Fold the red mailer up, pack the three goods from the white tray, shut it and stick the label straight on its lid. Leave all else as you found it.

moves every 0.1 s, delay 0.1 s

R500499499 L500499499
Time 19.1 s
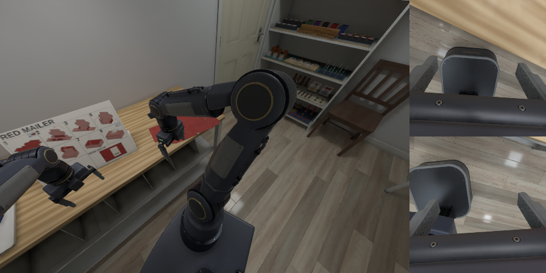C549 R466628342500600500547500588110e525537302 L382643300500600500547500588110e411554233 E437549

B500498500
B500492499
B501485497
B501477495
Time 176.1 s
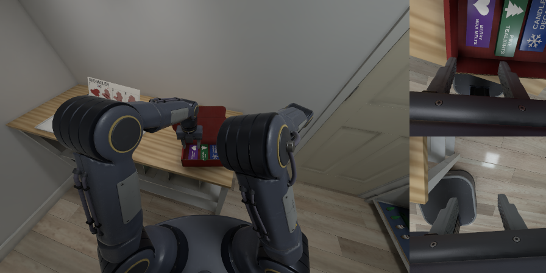C549 R572631332500600499600500499055e518544283 L483638353500600500600500499058e458541289 E500549

R498499503502497502500 L502499498500495500497
R495498510506491506500 L506499496500488500500
R494497515509487508500 L509499495500484500500
R494497516509486509500 L510499495500482500500
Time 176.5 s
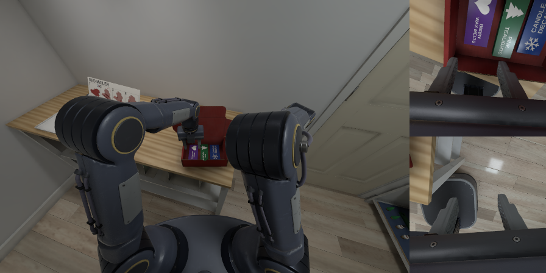C549 R571631335495600505600505508055e521543282 L485638352500600500599500510055e459541289 E500549

R493497517509486509500 L509499495500482500495
R493497517510486509500 L509499495501482500500
R493496516510486509500 L509499495501482500500
R493496516509486509500 L509498495500482500500
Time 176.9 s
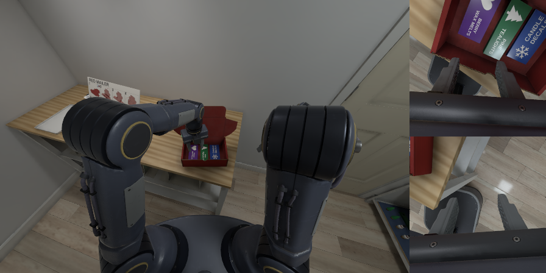C549 R568630343479597516594515530055e533538280 L489638350500600500593500537050e463541287 E500549

R493497517509486509500 L509499495500482500496
R493497517509486509500 L509499495500482500500
R493497517510486509500 L509499495500482500497
R492497516510486509500 L509499495500482500500
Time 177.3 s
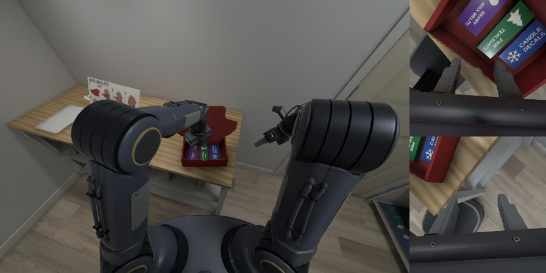C549 R565629351462590522582522552055e545538282 L493638348500600500579500561043e467541285 E500549

R492497516509487509500 L508499495500482500500
R492496517509486509500 L509499495500482500500
R493497517509486509500 L509499495500483500495
R493497516510486509500 L509499495500482500500
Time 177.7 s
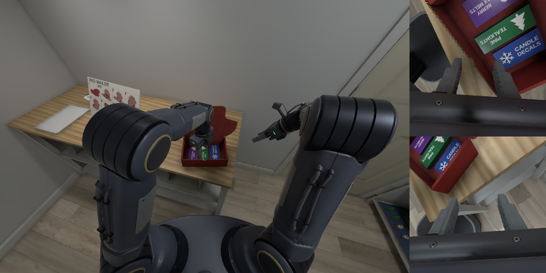C549 R562628359446580524566523572055e553540288 L497638346500600500560500580038e472541282 E500549

R492497516510487509500 L508499495500482500500
R492497516509487509500 L509499495500482500500
R492497516509486509500 L509498495500482500495
R493497516509486509500 L508499495500483500500
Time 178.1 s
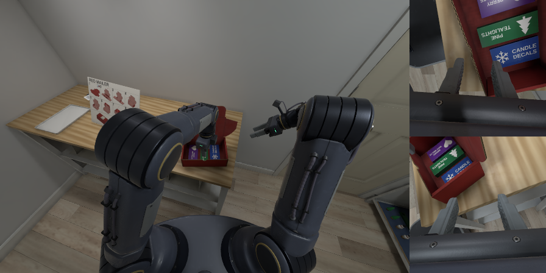C549 R559627366431569521546520587055e559546298 L501637344499600500535501594033e476542280 E500549

R493496517509487509500 L507500495500483500500
R492497517509486509500 L507500495500482499500
R492497516510486509500 L507508496500484500497
R492497516510486509500 L506520496500488500500
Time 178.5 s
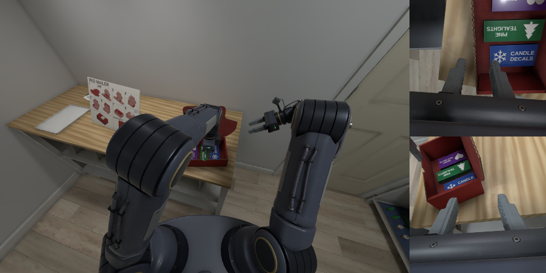C549 R556626374418556514524512596055e564555307 L505638343500600500510500600030e480543278 E500549

R492497517509486509500 L504521497501493500500
R490498518509486509500 L501511498
R485500523507490507500
R477503534504495504500
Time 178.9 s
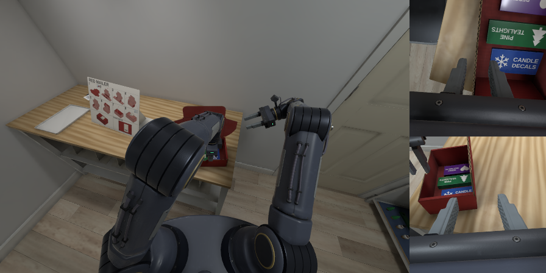C549 R552625382410544502503500600055e568566317 L506645342500600500500500600030e485545278 E500549

R478503531 L499500499
R488501515 L499500499
hold
hold
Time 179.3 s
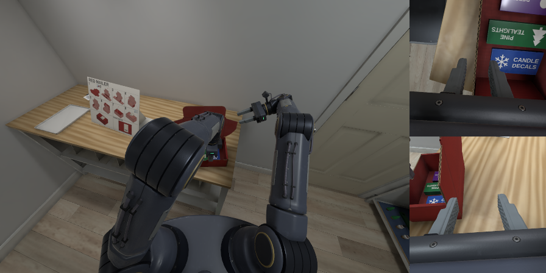C549 R546626392409542501500498600055e568577324 L506645342500600500501500600030e485545278 E500549

hold
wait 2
R499499500 L498499499
R498499500
hold
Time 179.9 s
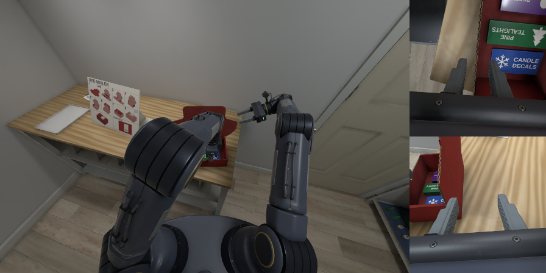C549 R546626393409542501500498600055e568577324 L506645342500600500501500600030e485545278 E500549

L499500500
hold
L499501499
R496499498 L499509498e506504503
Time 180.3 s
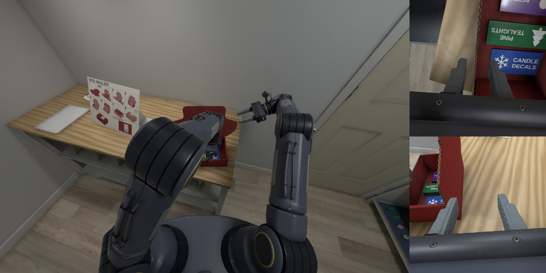C549 R545626393409542501500498600055e568577324 L506645342500600500501500600030e485545278 E500549

R493500498 L500518498e510508507
R492501498 L500522499
R491501498 L500522499
R491501498 L500522498
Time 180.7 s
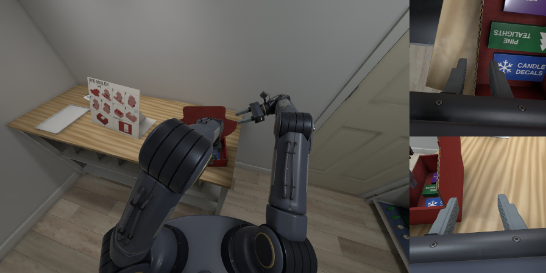C549 R543627392409542501501498600055e566576324 L506653342500600500501500600030e488547280 E500549

R491501498 L500521498500500500470
R492501498 L500512499
R491501498
R491501498
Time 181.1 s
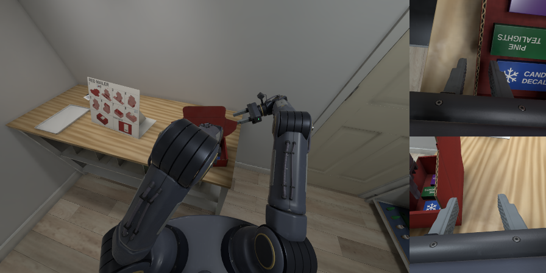C549 R540628392409542501501498600055e565575323 L507660342499600500501500600030e490550283 E500549

R492500497 L499499499
R496500490
R501499482501500500500
R501498479503500500500
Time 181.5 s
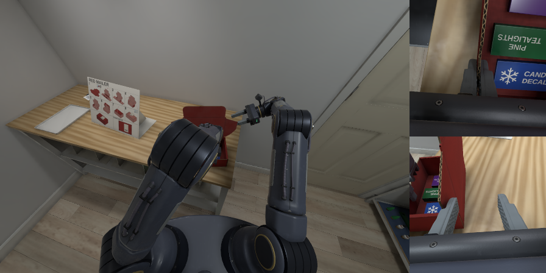C549 R538628389409542501501498600054e563573322 L507660342499600500501500600003e490550283 E500549

R499499478505500499500
R496500478505500499500
R493500479504500500500
R489500481
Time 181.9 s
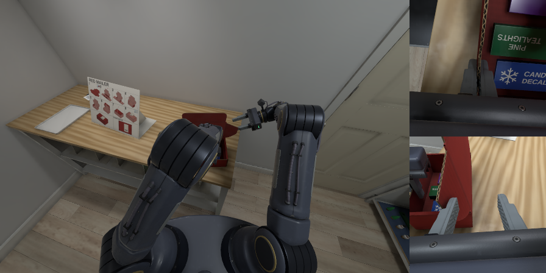C549 R537628381409542505501491600054e562564317 L507660341500600500501500600003e490550284 E500549

R485500483501499500500
R481500486
R479500489
R478499494499500500500
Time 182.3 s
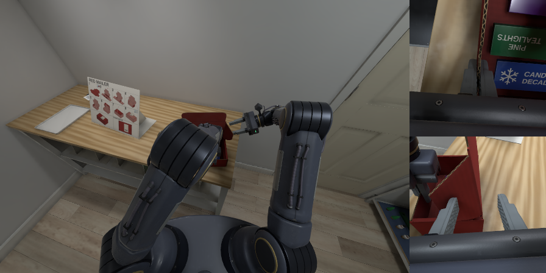C549 R531629374409542505501490599054e560559313 L506660342500600500500500600003e490550284 E500549

R478499499499500500490
R477499503498500500500
R479499505497500500460
R482498506498500500460
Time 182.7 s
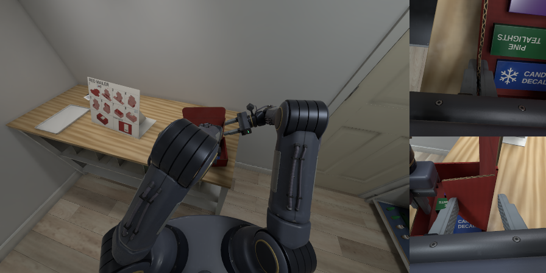C549 R522629375409542504500492600055e557557312 L507660342499600500500500600003e490550284 E500549

R485498507498500500460
R490499504498501500460
R495499501499501500490
R499499499500500500492
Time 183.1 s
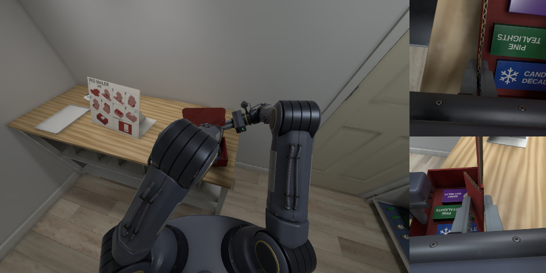C549 R518628377409542503501495600015e554559313 L507660342499600500500500600003e491550284 E500549

R499499499501500500492
R499499499501500500492
R499499499500500500491
R499499499500500500493
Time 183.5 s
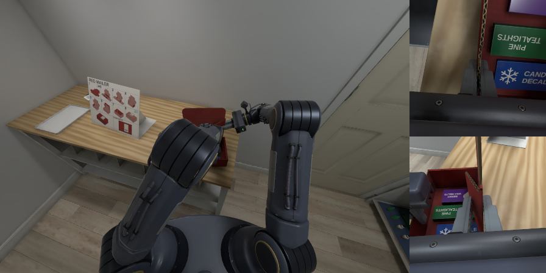C549 R518628377409542502500495600008e554559313 L507660342499600500500500600003e491550284 E500549

hold
R499499499500501500495
R499499499500501500495
hold
